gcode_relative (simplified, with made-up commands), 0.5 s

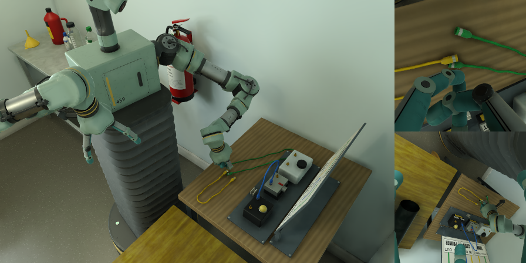R 338 -187 1277, -15 22 -96, -20 95 25, 142, tips 0 -82 147, 71 41 147, -71 41 147. L 383 243 867, 2 31 -95, -43 86 27, 12, tips 0 -29 102, 2 -1 145, -9 -7 147. Base. Camera 1003 -361 1890, -58 43 -69, 63 78 -4

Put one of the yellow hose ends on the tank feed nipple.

T1 G91 G1 X-0.4 Y1.0 Z0.3
T2 G91 G1 X17.6 Y20.6 Z19.0 A-9.6 B-14.2 C13.7 S10.3
